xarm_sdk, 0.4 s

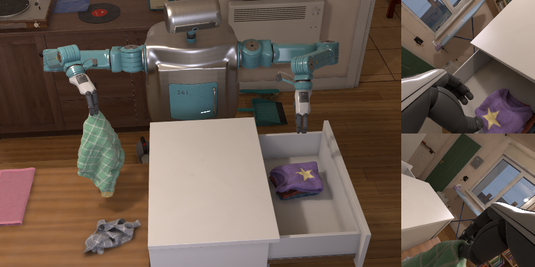R 457 -350 422, 34 16 -93, 84 39 37, 0, tips 15 32 123, 21 45 124, 4 44 124. L 439 379 304, 0 0 -100, -100 0 0, 37, tips 15 -21 124, 21 -73 125, 4 -73 125. Base. Camera 1986 -29 1600, -76 2 -65, 5 100 -2
right.set_servo_cartesian([457.1, -350.2, 422.4, 158.2, -0.1, 114.9])
right.set_gripper_position(0)
right.move_thumb(15.4, 32.4, 123.4)
right.move_index(21.1, 45.4, 123.8)
right.move_middle(4.2, 44.2, 124.1)
left.set_servo_cartesian([438.8, 379.2, 303.5, 180.0, 0.2, -90.2])
left.set_gripper_position(326)
left.move_thumb(15.2, -20.9, 124.2)
left.move_index(21.2, -72.5, 125.2)
left.move_middle(4.2, -72.8, 125.0)
base.move(0.0, 0.0, 0.0)

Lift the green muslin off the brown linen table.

right.set_servo_cartesian([457.1, -350.2, 422.7, 158.2, -0.1, 114.9])
right.move_thumb(16.2, 38.1, 122.4)
right.move_index(20.0, 41.4, 122.3)
right.move_middle(4.4, 43.6, 123.2)
left.set_gripper_position(327)
left.move_thumb(15.4, -21.0, 124.2)
left.move_index(21.2, -72.4, 125.2)
left.move_middle(4.1, -73.3, 124.8)
